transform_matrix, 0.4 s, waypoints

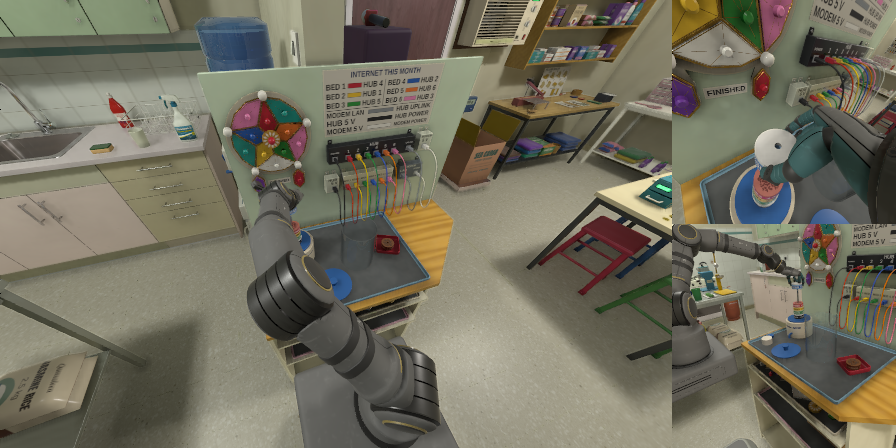R 628 104 283, 46 27 -85, 51 -86 0, 33, tips 13 8 104, 13 68 105, 6 38 52. Base. Head -18 44. Camera 18 134 766, 68 -22 -69, -31 -95 0
matrix: 0.728 0.510 0.458 0.628 0.433 -0.860 0.270 0.104 0.531 0.001 -0.847 0.283; gripper: 0.033; thumb: 0.013 0.008 0.104; index: 0.013 0.068 0.105; middle: 0.006 0.038 0.052
base: 0.000 0.000 0.000
head: -0.315 0.768

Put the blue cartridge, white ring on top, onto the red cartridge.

matrix: 0.728 0.510 0.457 0.629 0.433 -0.860 0.270 0.103 0.531 0.001 -0.847 0.275; gripper: 0.018; thumb: 0.014 0.019 0.104; index: 0.014 0.057 0.104
head: -0.313 0.768
